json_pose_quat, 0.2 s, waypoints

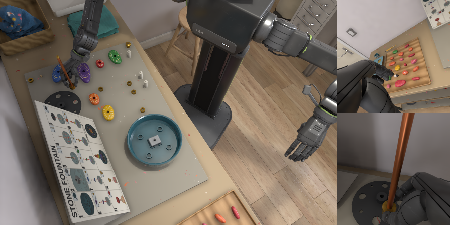R 544 -408 109, 35 36 -87, 72 -69 0, 9, tips 13 24 104, 13 53 105, 6 37 52, -8 35 47, -19 35 43. L 379 423 325, 0 0 -100, -100 0 0, 81, tips 13 10 103, 18 -89 104, 3 -90 105, -11 -90 102, -24 -88 86. Base. Camera 884 227 1068, -43 -21 -88, -55 83 7
{"right": {"position": [0.544, -0.408, 0.109], "rotation": [0.099, -0.889, -0.379, -0.237], "gripper": 0.009, "thumb": [0.013, 0.024, 0.104], "index": [0.013, 0.053, 0.105], "middle": [0.006, 0.037, 0.052], "ring": [-0.008, 0.035, 0.047], "little": [-0.019, 0.035, 0.043]}, "left": {"position": [0.379, 0.423, 0.325], "rotation": [0.001, 0.707, -0.707, 0.000], "gripper": 0.081, "thumb": [0.013, 0.010, 0.103], "index": [0.018, -0.089, 0.104], "middle": [0.003, -0.090, 0.105], "ring": [-0.011, -0.090, 0.102], "little": [-0.024, -0.088, 0.086]}, "base": [0.000, 0.000, 0.000]}

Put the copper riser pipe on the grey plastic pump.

{"right": {"position": [0.541, -0.336, 0.117], "rotation": [0.142, -0.815, -0.517, -0.220], "gripper": 0.000, "thumb": [0.016, 0.051, 0.093], "index": [0.019, 0.024, 0.091], "ring": [-0.008, 0.036, 0.047], "little": [-0.018, 0.035, 0.043]}, "left": {"position": [0.378, 0.423, 0.325]}}
